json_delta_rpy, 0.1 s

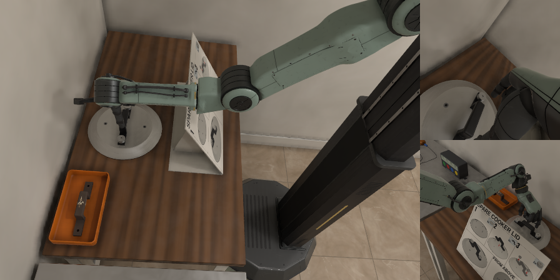R 703 -92 973, -8 0 -100, 2 -100 0, 63, tips 19 0 148, 19 111 150, 8 52 89, -13 48 80. Base. Camera 499 588 1862, -9 -55 -83, -99 -3 13

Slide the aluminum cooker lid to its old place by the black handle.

{"arm": {"position": {"x": -3.8, "y": 0.9, "z": 15.6}, "rotation": {"roll": -0.4, "pitch": -0.7, "yaw": 0.0}, "grip": 0.55}}
